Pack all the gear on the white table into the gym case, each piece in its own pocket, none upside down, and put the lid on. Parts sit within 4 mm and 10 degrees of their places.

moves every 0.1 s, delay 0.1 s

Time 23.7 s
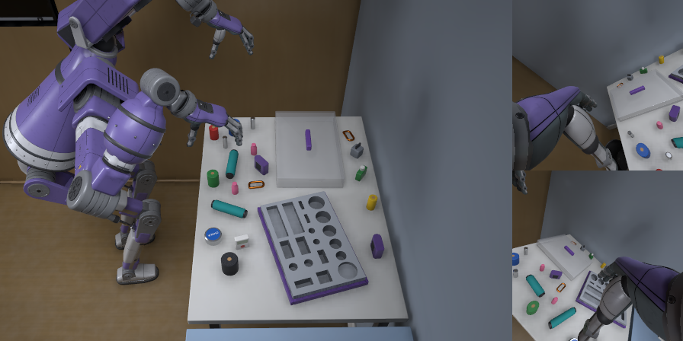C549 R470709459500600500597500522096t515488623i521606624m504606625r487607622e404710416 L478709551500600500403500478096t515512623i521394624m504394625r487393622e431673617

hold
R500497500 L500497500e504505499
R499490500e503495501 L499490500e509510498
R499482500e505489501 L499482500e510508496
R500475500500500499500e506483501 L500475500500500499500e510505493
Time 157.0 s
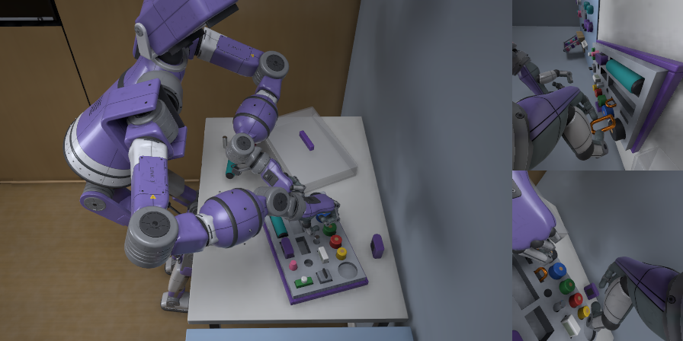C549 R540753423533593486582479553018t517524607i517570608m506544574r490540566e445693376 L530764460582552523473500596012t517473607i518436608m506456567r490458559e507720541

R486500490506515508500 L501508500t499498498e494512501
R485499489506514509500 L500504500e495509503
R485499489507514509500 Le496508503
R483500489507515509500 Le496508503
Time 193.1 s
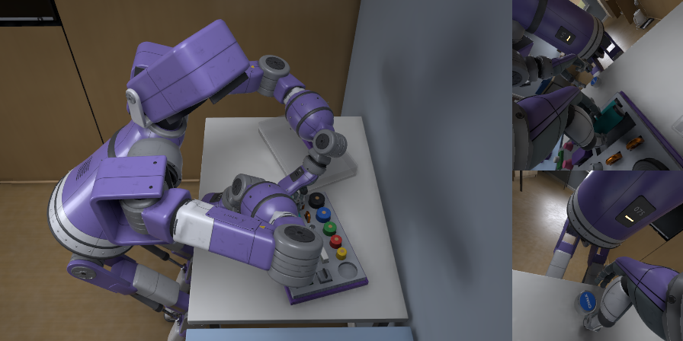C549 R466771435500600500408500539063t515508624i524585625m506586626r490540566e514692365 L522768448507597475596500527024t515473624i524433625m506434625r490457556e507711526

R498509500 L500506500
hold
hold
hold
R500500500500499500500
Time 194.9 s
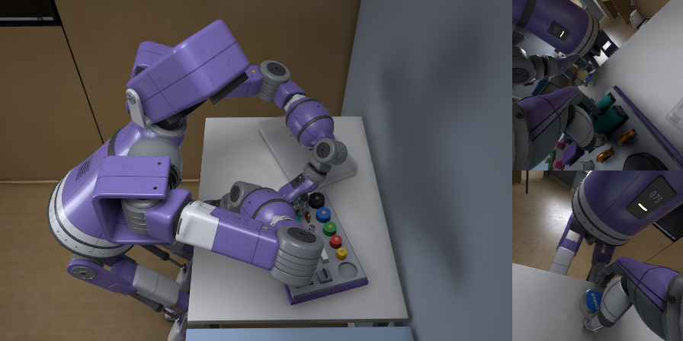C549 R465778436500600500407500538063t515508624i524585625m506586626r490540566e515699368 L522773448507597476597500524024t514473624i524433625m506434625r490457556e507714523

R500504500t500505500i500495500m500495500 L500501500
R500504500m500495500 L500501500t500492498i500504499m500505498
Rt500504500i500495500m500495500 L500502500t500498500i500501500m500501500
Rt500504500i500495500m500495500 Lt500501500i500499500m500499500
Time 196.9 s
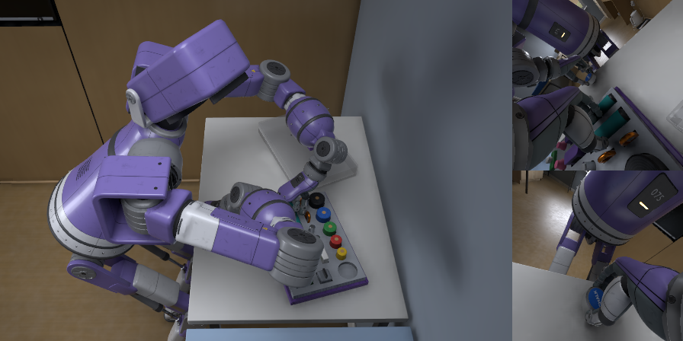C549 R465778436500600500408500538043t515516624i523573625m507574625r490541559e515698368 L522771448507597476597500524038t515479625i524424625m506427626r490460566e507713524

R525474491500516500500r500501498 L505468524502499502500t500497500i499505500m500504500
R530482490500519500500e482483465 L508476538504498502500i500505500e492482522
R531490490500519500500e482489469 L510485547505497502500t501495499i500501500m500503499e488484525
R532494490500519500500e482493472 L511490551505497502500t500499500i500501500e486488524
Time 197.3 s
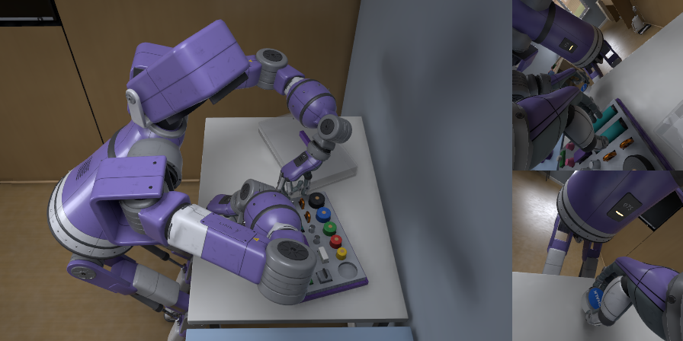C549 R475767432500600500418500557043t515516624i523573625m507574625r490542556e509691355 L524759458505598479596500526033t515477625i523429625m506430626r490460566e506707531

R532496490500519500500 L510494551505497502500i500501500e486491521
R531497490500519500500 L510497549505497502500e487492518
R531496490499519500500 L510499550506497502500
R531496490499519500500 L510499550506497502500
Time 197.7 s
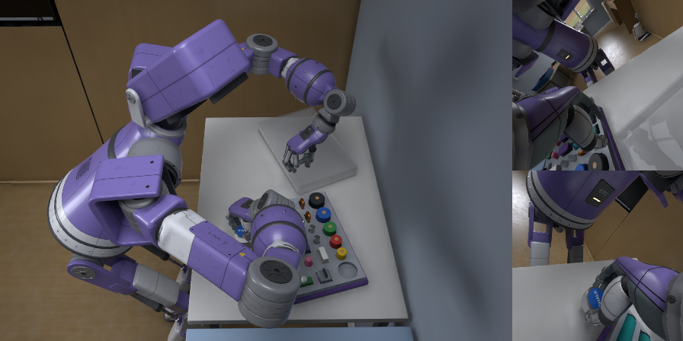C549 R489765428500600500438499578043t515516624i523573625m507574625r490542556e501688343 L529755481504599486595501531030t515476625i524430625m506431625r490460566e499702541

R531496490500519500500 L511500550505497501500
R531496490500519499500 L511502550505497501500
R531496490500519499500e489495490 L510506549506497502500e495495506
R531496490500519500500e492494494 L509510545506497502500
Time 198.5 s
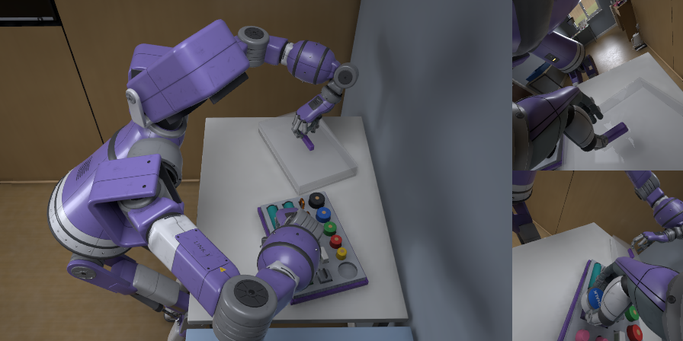C549 R516762419499600500491500600043t515516624i523573625m507574625r490542556e491686334 L536761519500600499592501539030t515476625i524431625m506431625r490460566e494701547

R531496490499519499500e499493500 L500502500
R532495490500519500500e501490501
R532496490500519500500e501493501
R530496490500519500500e502494503
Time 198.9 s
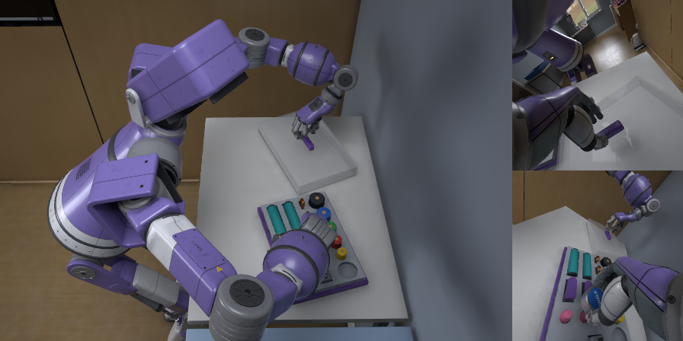C549 R530760414499600500520500598043t515516624i523573625m507574625r490542556e490683333 L537763520500600500592501539030t515476625i524431625m506431625r490460566e494702547

R531496490500519499500e502496502
R530497490499519499500e503502501
R531500490499519500500
R532506490500519500500
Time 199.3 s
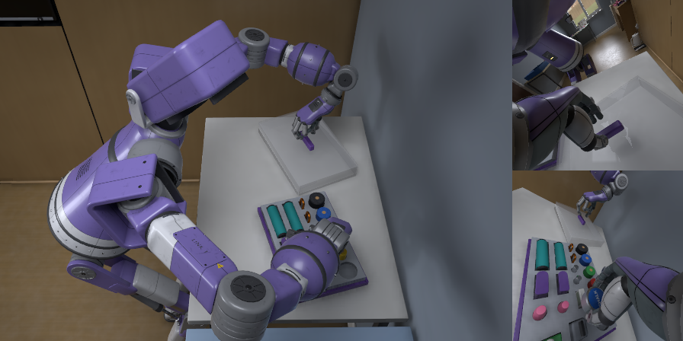C549 R543758410500600500548500588043t515516624i523573625m507574625r490542556e491682334 L537762520500600500592500539030t515476625i524431625m506431625r490460566e494702547

R528514491500517499500
R519523493500513499500
R512525495500508500500
R505519498e504513503
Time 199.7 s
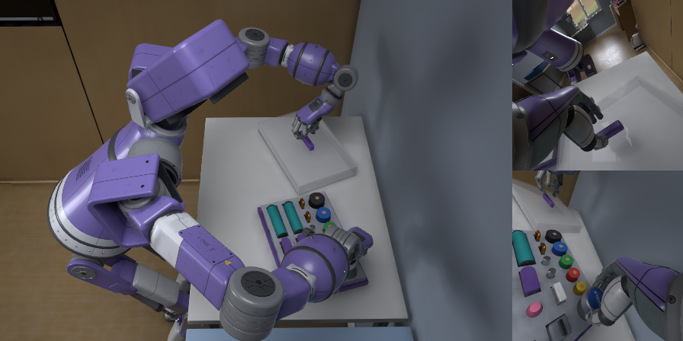C549 R555764406500600500568500573043t515516624i523573625m507574625r490542556e494685337 L537763520500600500592500539030t515476625i524431625m506431625r490460566e494702547

R501512500e500512499
hold
R499501500500500499500
hold
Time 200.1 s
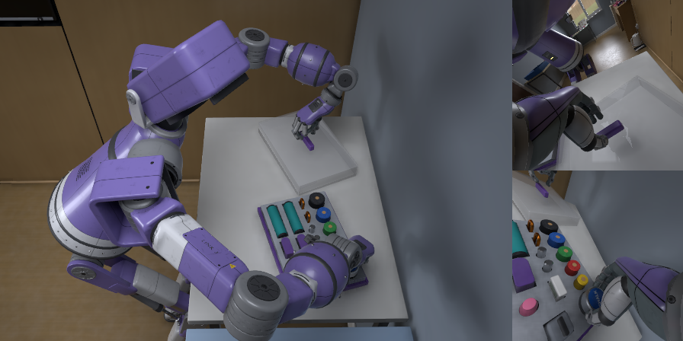C549 R556770405499600500570500572043t515516624i523573625m507574625r490542556e496689338 L537763520499600500592501539030t515476625i524431625m506431625r490460566e494702547

L500500500
hold
hold
R500501500 L500501500
R500503500t500512499m499492498r500501500 L500503500
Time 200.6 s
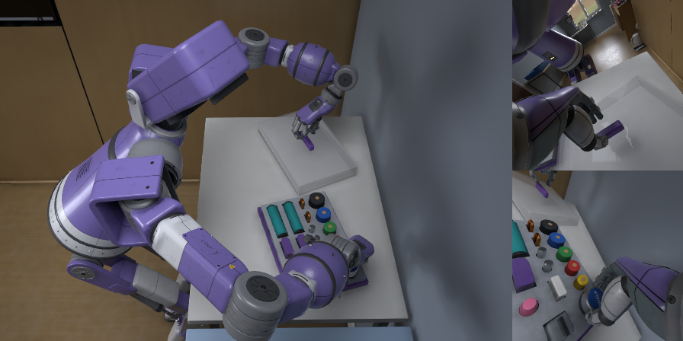C549 R556770405500600500570500572043t515516624i523573625m507574625r490542556e495689338 L537762520500600500592500539030t515476625i524431625m506431625r490460566e494702547

R500504501 L501505500
R500504501 L500505500
R500504500 L500505500
R500504500 L500505500
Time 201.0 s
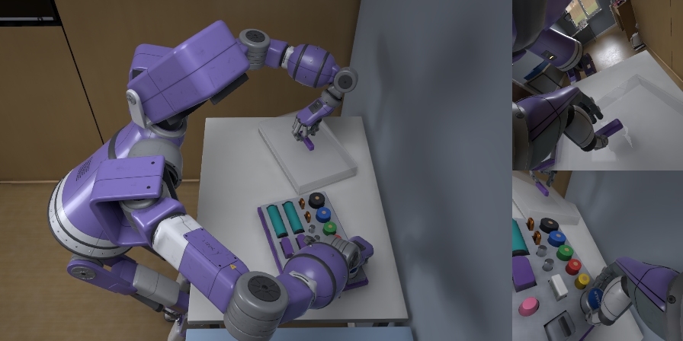C549 R556772406500600500570500572043t515516625i523573625m506573625r490543556e496690338 L537764520499600500592501539030t515476625i524431625m506431625r490460566e494703546

R500503500 L500505500
R500503500 L500505500
R500502500 L500505500
R500501500 L500505500
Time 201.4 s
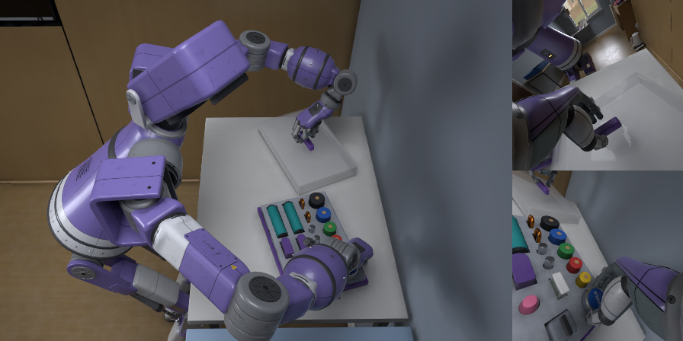C549 R556773405500600500570500572043t515515625i523573625m506573625r490543556e496691338 L537767520500600500592501539030t515476625i524431625m506431625r490460566e494704546

R500501500t500507499i500497500m500496499 L500506500t500494500i500505500m500504501
Rt500501500i500499500m500499500 L500506500
R500501500t500499500i500501500m500501500 L500504500t500494500i500505500m500504500
Rt500499500i500502500m500502500 Lt500495500i500505500m500506500
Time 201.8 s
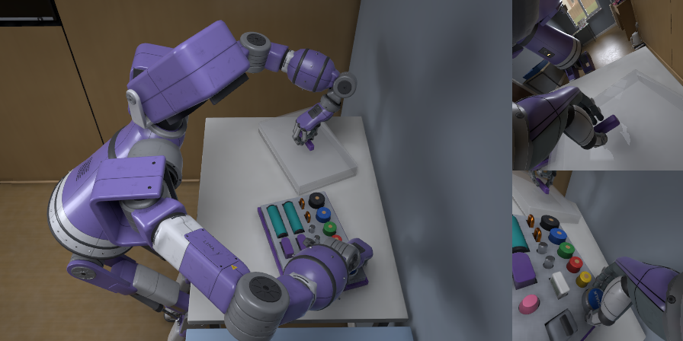C549 R556774405500600500570500572044t515514625i523573625m506574625r490543556e496691338 L537769520500600500592501539022t515471625i524435625m506434626r490460566e494705546

Rt500498500i500503500m500502500 Lt500495500i500505500m500506500
Rt500497500i500503500m500503500 L500500500t500499500i500505500
Rt500495500i500507500m500507500r500499503 Li500505500m500506500
Rt500498500r500498506 Lt500496499i500501500m500502499
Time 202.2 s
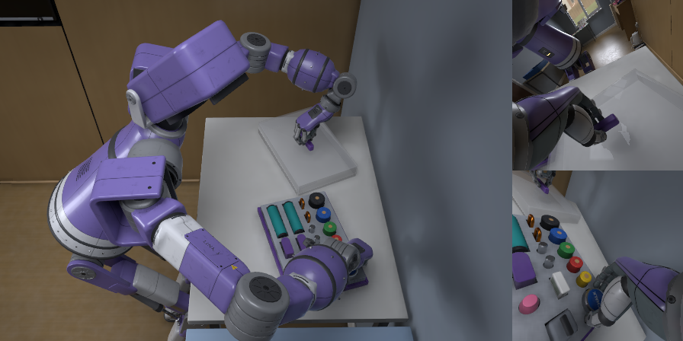C549 R556774405500600500570500572050t515512625i523576625m506577625r490543556e496691338 L537769520500600500592501539014t515469625i524439626m506439626r490460566e494705546

Ri500505500r500498507 Lt501491497i499502499m500502498r500500499
Rr500498506 Lt501485496i499503499m500503498r500500497
Rt500501500r500499505 Li499504498m500505498
R500496500 L500496500i499505498r500500497
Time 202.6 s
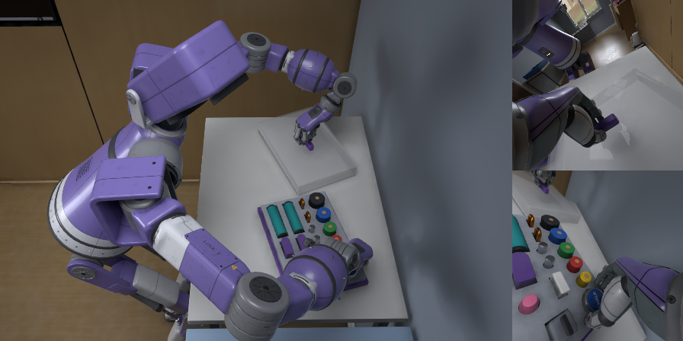C549 R556774405500600500570500572057t515510625i524582625m506582625r490540563e496691338 L537769520500600500592500539012t515467624i524440626m506440625r490460564e494705546

R500488500 L500487500t501489497i499506498r500500497
R498479497500502500500 L500475498m499506497
R494471489500505500500 L499464496r500500497e499483504
R489469479500509500500 L499461486
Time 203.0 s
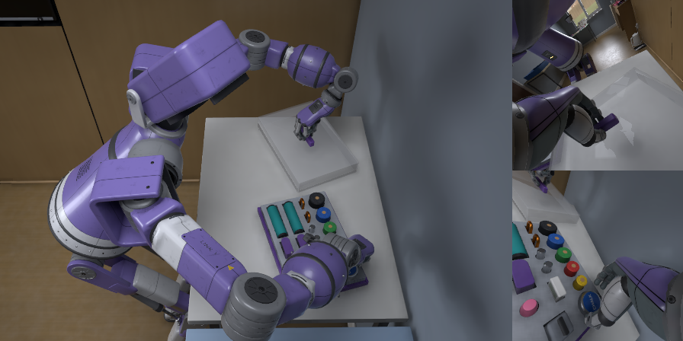C549 R556767404500600500571500570056t515511625i524582625m506582625r490540566e495689337 L537762519500600500592500539012t515466624i524440625m506440626r490460561e494703546

R483474468500513500500 L499471470500501500500r500499497
R479483462500516501500 L498485457500502500500
R479489461500517501500e460500476 L498493451500502500500
R479492461500517500500e459504480 L498497450500502501500r500499498
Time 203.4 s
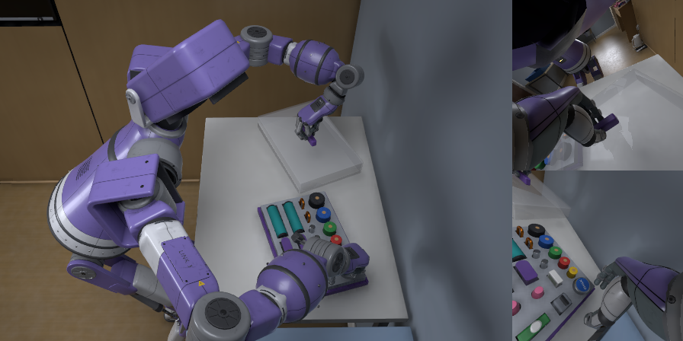C549 R548757390500600500584500554056t515511625i524582625m506582625r490540566e480686327 L536751505500600500593500537011t515466624i524440625m506440625r490459558e496699545

R478494461500517500500e457507482 L498498449499502501500e518500478
R479496461500516501500 L498497449499502500500e518499477
R480495462499516501500 L498496449500502500500e518500474
R482496468499514500500 L498497449500502500500e518502471
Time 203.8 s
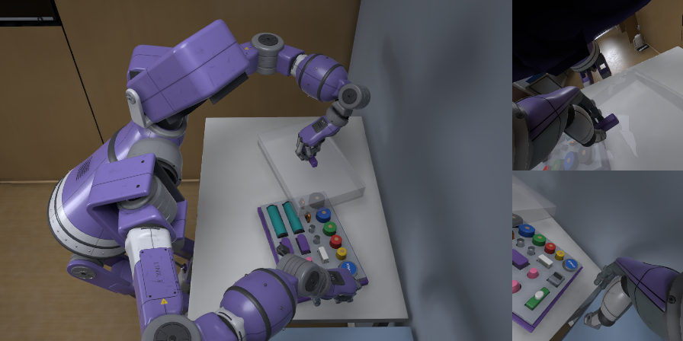C549 R539755373500600501595500530056t515511625i524582625m506582625r490540566e461689319 L535751483499600500594501534011t515467624i524440625m506440625r490458556e504699535

R488497477500510500500 L498497449499502500500e517501469
R493499486500506501500 L498497448499502500500e516501466
R497499494 L498497449500502500500e515500463
L498497450500502499500e513499463
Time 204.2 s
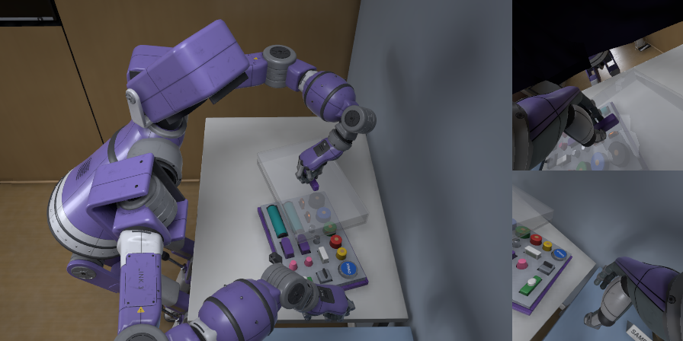C549 R534753364500600500598500517056t515511625i524582625m506582625r490540566e450692316 L534749460499600500595501531011t515467624i524440625m506440625r490458556e512699521

L498497449499502499500e512499460
L498499450499502500500e509501458
L498503452500502500500e506502457
L498511461e503506464
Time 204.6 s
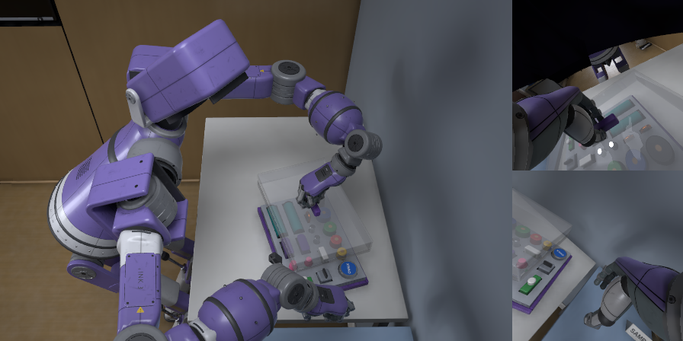C549 R534753364500600500598500518056t515511625i524582625m506582625r490540566e449692316 L533749438499600500596501528011t515467624i524440625m506440625r490458556e517699503

L499520478e500510479
L500522493e499511492
L501517499e499508498
L500510501499501500500
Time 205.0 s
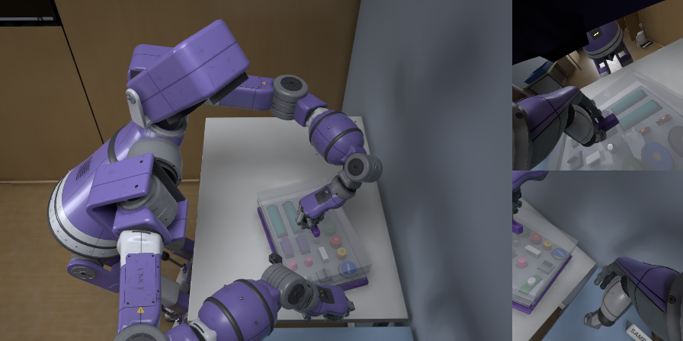C549 R534753364500600500598500518056t515511625i524582625m506582625r490540566e449692316 L533757429499600500596501527011t515467624i524440625m506440625r490458556e518703492

L500504500
hold
hold
hold
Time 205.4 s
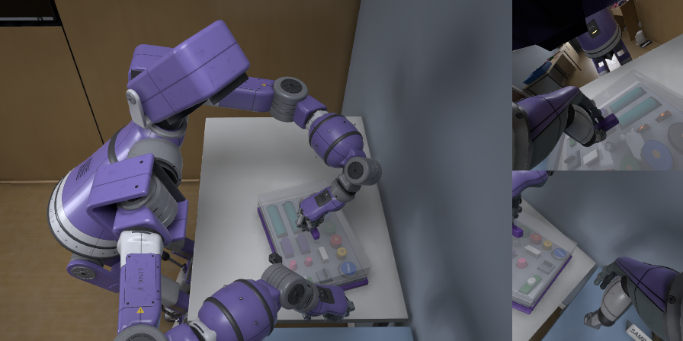C549 R534753364500600500598500518056t515511625i524582625m506582625r490540566e449693316 L533759429499600500596501527011t515467624i524440625m506440625r490458556e517705492

hold
L501499500501500500500
L503498500502501501500
L505497499502502503500
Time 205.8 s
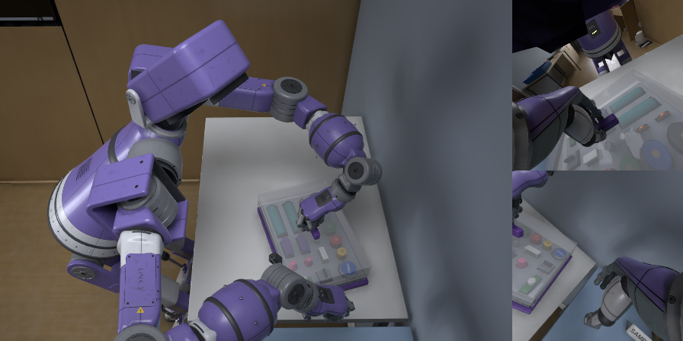C549 R534753364500600500598500518056t515511625i524582625m506582625r490540566e449693316 L533759430499600501596501527011t515467624i524440625m506440625r490458556e517704491

L506498498502502504500
L505499497502501504500
L504500498502500504500
L503500499501500504500t500489497i499506498m500505499r500499500
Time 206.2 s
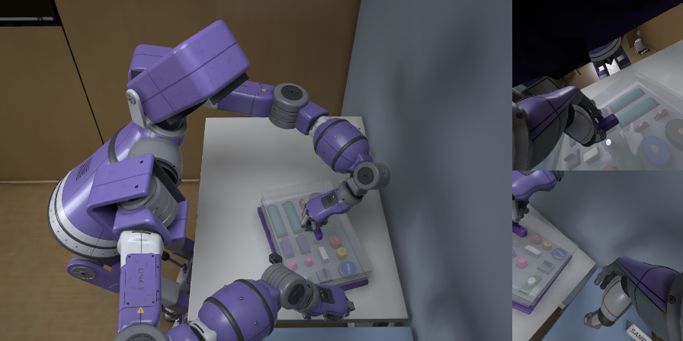C549 R534753364500600500598500518056t515511625i524582625m506582625r490540566e449693316 L535758429493600503597506525011t515467624i524440625m506440625r490458556e517704485

L500500501501500502500
L497500502
L496501503
L495501503
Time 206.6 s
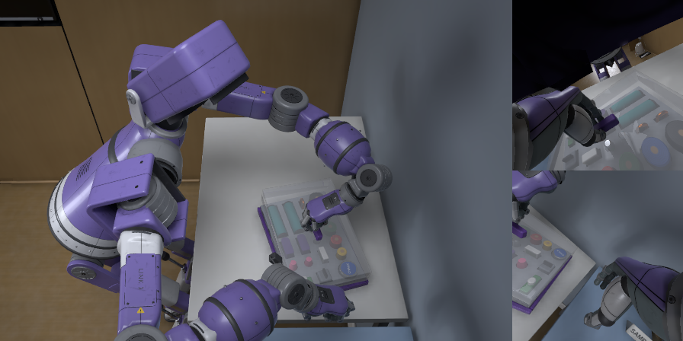C549 R534753364500600500598500518056t515511625i524582625m506582625r490540566e449693316 L535759429491599505597508525012t514467625i523440625m506440626r490457556e517705482

L496502502500500499500
L497503501499500498500
L497504501499500497500
L497504502499500497500
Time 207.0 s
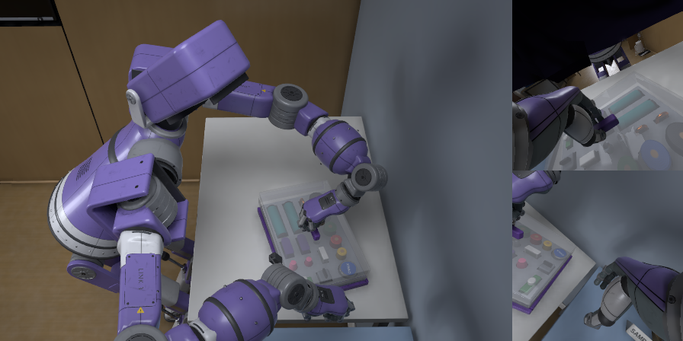C549 R534753364500600500598500518056t515511625i524582625m506582625r490540566e449693316 L533760430493600504597506525012t515467625i523440625m506440626r490457556e517706486

L498504501499500497500
L498504500499500497500
L499504500499500497500
L500504500499500497500
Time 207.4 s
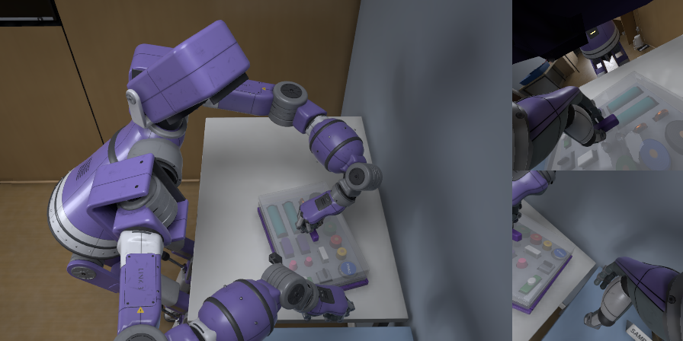C549 R534753364500600500598500518056t515511625i524582625m506582625r490540566e449693316 L533762430498600502597502525012t515467625i523440625m506440626r490457556e517706489

L501504500
L501504500m500505497
L501503499500500499500t500495499i500503499m500502499
Lt500501500i500499500m500500501
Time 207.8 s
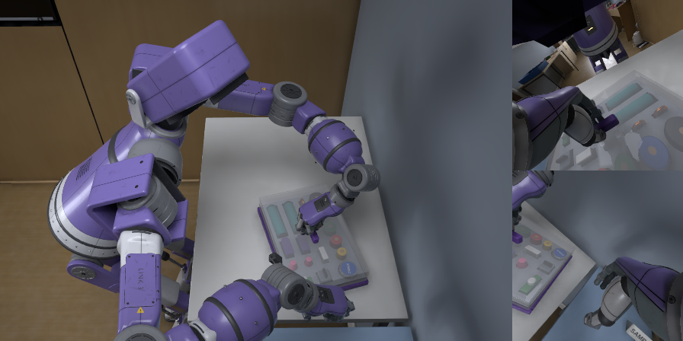C549 R534753364500600500598500518056t515511625i524582625m506582625r490540566e449693316 L533764430500600502597500525012t515467625i523440625m506440626r490457556e517707490

Lm500499500
Lt500501500i500498500m500498500
Lt500502500i500498500m500497500
Lt500503500i500496500m500496500
Lt500504500i500496500m500495500r500502504
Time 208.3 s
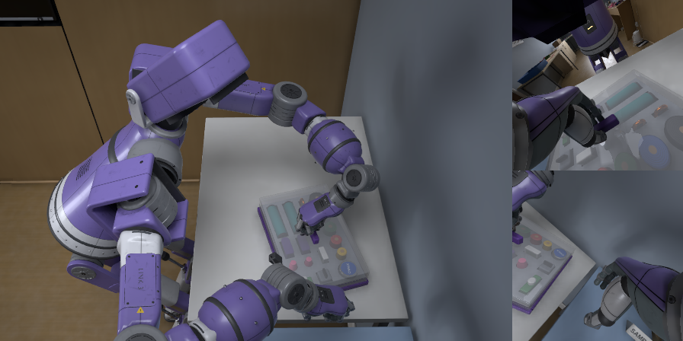C549 R534753364500600500598500518056t515511625i524582625m506582625r490540566e449693316 L533764430501600502597499525016t515469625i524438625m506438626r490457556e517707490

Lm500497499r500503506
Lr500502507
L500497500r500501506
L500489500r500500504e501492502
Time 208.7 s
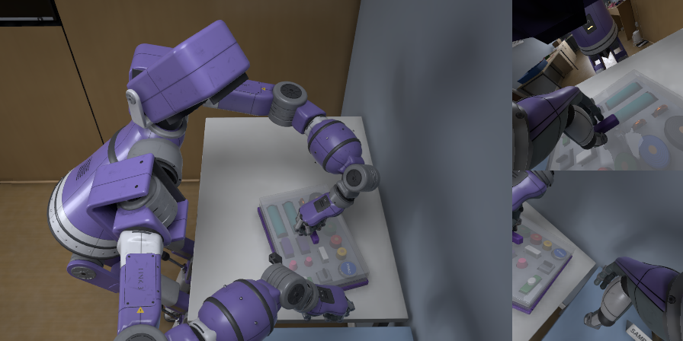C549 R534753364500600500598500518056t515511625i524582625m506582625r490540566e449693316 L533764430501600502597499525024t514473625i524434625m506434625r490460561e517707490

L498479500r500500503e502486504
L495467500e502482508
L489461500499499501500t501503499i500496500m500497500e502483512
L480461499t501509499i500491500m500491500e501484515
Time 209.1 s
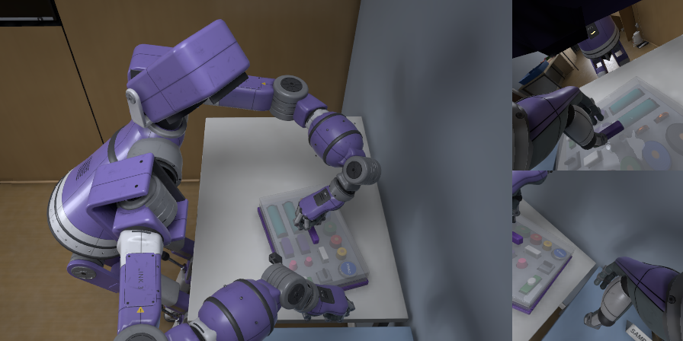C549 R534753364500600500598500518056t515511625i524582625m506582625r490540566e449692316 L532756430501600501597499525024t514473625i524434625m506434625r490460566e518702492

L477467500499499501500t500510500i500490500m500490500e500487516
L480477500t500508500e500491511
L488487500500499501500
L495495499
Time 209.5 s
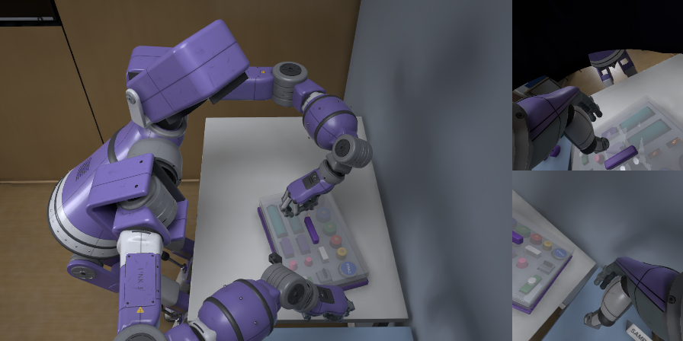C549 R534753364500600500598500518056t515511625i524582625m506582625r490540566e449692316 L524741430500600500597500526043t515482624i524424625m506424625r490460566e518696498

hold
L500500500
hold
L500500500
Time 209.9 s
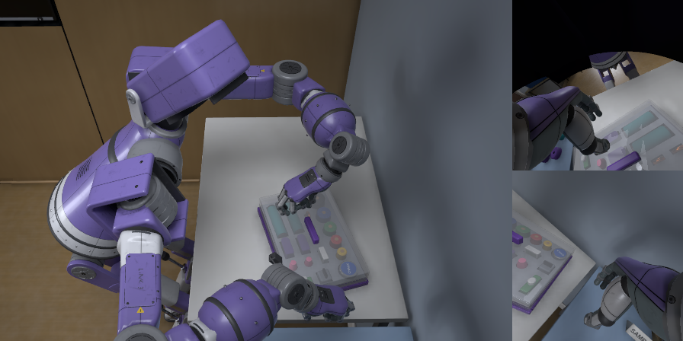C549 R534753364500600500598500518056t515511625i524582625m506582625r490540566e449692316 L522740430499600500596500527045t515483624i524423625m506423625r490460566e518696498

hold
hold
hold
hold
